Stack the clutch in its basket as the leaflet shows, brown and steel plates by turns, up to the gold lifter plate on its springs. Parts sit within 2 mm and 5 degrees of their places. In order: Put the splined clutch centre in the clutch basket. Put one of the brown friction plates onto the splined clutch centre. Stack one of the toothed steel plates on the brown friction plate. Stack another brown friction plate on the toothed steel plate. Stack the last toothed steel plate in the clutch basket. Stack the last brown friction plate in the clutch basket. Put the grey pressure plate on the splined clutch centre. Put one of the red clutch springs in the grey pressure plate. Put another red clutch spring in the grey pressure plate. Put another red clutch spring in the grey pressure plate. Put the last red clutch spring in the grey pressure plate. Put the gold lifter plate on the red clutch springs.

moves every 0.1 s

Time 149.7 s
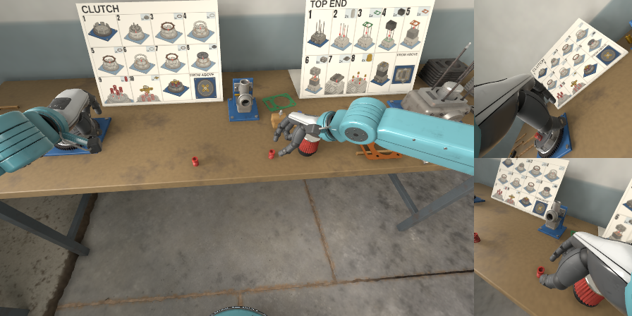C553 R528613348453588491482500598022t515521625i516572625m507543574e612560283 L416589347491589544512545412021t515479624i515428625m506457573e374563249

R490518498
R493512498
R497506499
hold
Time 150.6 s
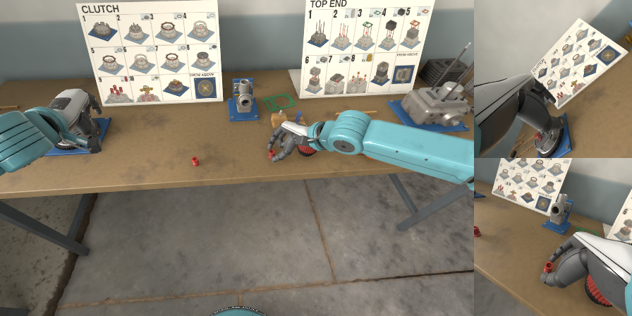C553 R525619348453588492482500598015t515526625i516569625m507543574e609564284 L416589347491589545512545412021t515479624i515428625m506457573e374563249

Rt500505500i500496500
Rt500505500i500496500
Rt500505500i500496500
Rt500505500i500496500
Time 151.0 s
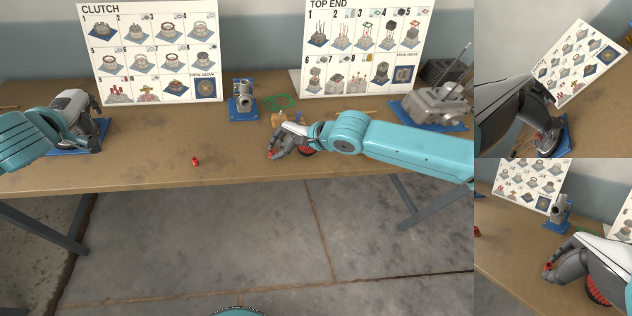C553 R525619348453588492482500598008t516531625i516565625m507543574e609564284 L416589347491589545512545412021t515479624i515428625m506457573e374563249

Rt500505500i500496500
Rt500505500i500495500
Ri500495500
Rt500503499i500497499m500500499
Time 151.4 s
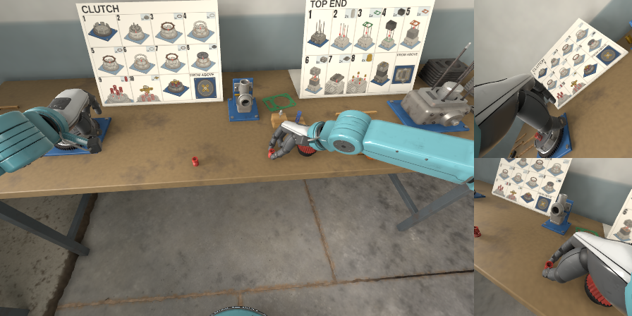C553 R525619348453588492482500598004t516534625i515562626m507543574e609564284 L416589347491589545512545412021t515479624i515428625m506457573e374563249

Rt500507497i501493497m500500497
Rt501511496i502490496
Rm500500497
Rm500500497
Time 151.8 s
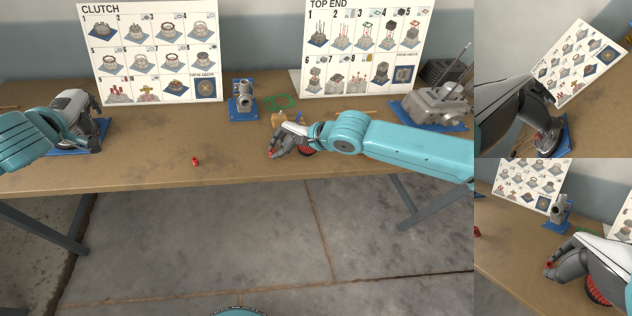C553 R525619348453588492482500598003t515535624i516561625m507544571e609564284 L416589347491589545512545412021t515479624i515428625m506457573e374563249

Rm500500497
Rm500500497
hold
Rm500500497
R500495500
R500486500
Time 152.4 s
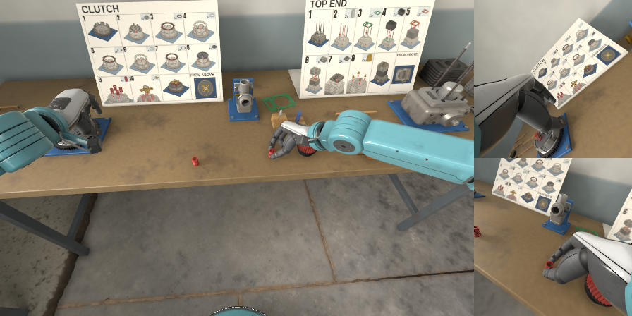C553 R525618347453588491482500598003t515535624i516561625m507544566e609563284 L416589347491589545512545412021t515479624i515428625m506457573e374563249

R497476502500502500500m500500497
R492471503500505500500
R486472505499510500500e492494510
R480477506499515500500m500501499e485499514
